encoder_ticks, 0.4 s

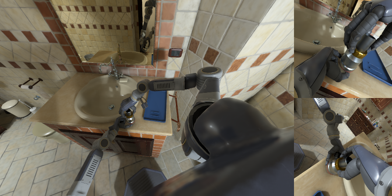R joints 56 83 -107 96 107 -44 -45, 455 -148 116, 0 0 -100, 30 95 1, 42, tips 11 17 124, 24 73 125, 6 75 126, -10 41 57, -22 42 52. L joints 27 18 -72 75 59 -21 25, 457 -138 28, -12 -86 -50, -99 14 0, 32, tips 15 -16 124, 15 -80 126, 6 -45 63, -10 -42 56, -22 -41 51. Torso joints 711. Base. Head -35 48. Camera 98 -46 672, 55 -38 -75, -57 -82 0
2687,2996,831,3140,3270,1551,1541,42,11,17,124,24,73,125,6,75,126,-10,41,57,-22,42,52,2357,2255,1223,2907,2721,1810,2331,32,15,-16,124,15,-80,126,6,-45,63,-10,-42,56,-22,-41,51,711,0,0,2048,1654,2595

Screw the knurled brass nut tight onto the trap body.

2684,3002,830,3142,3265,1555,1557,29,13,19,124,24,73,125,6,74,126,-10,42,56,-21,42,52,2358,2249,1226,2909,2709,1813,2338,18,15,-19,124,16,-76,125,7,-45,63,-10,-43,56,-21,-41,51,710,0,0,2048,1655,2595
